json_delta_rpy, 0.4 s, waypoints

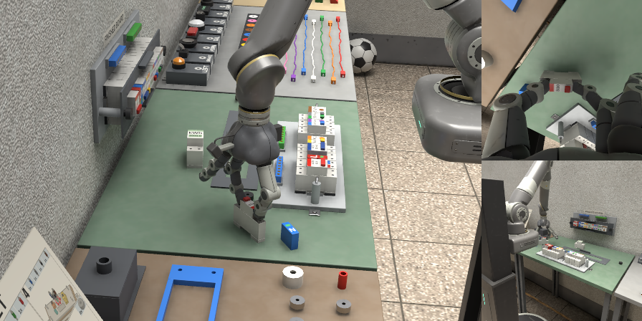R 494 208 71, 0 0 -100, 64 -77 0, 39, tips 0 -34 175, 30 121 160, 0 28 177, -30 121 160. Camera 417 1530 837, 7 -89 -45, -100 -9 4

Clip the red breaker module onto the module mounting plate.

{"arm": {"position": {"x": 0.1, "y": 0.1, "z": 4.8}, "grip": 0.14, "thumb": {"thumb_x": 0.0, "thumb_y": 33.6, "thumb_z": -13.0}, "index": {"index_x": 0.0, "index_y": -11.6, "index_z": 8.4}, "middle": {"middle_x": 0.0, "middle_y": -46.6, "middle_z": -23.2}, "ring": {"ring_x": 0.0, "ring_y": -11.6, "ring_z": 9.0}}}
